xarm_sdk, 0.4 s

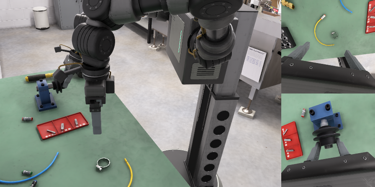R 633 -2 84, 47 24 -85, 37 -93 -6, 48. L 449 476 247, 0 0 -100, 0 -100 0, 110. Camera 407 1024 653, -11 -84 -52, -99 10 4
right.set_servo_cartesian([632.6, -2.4, 84.3, -176.0, -31.4, 19.5])
right.set_gripper_position(370)
left.set_servo_cartesian([449.1, 476.3, 247.4, 180.0, -0.1, 0.0])
left.set_gripper_position(850)

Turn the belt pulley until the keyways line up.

right.set_servo_cartesian([633.8, -4.3, 83.3, -154.7, -29.0, 8.7])
right.set_gripper_position(292)
left.set_servo_cartesian([449.4, 475.8, 247.4, 180.0, -0.1, 0.0])
